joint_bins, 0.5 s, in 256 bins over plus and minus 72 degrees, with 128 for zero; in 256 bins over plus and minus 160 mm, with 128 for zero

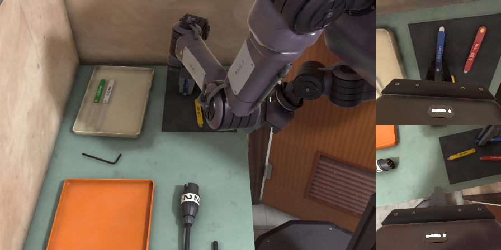R joints -15 8 -62 101 20 -50 -14, 261 151 65, 35 46 -82, 80 -60 0, 0. L joints 14 10 -14 72 -34 -79 6, 512 196 14, 8 9 -99, -63 -77 -12, 13. Torso joints 850. Base. Camera -348 613 895, 61 -30 -73, -46 -89 -3

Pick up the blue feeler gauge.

129 126 128 126 128 128 128 1 123 121 136 140 142 112 148 23 128 128 128 128
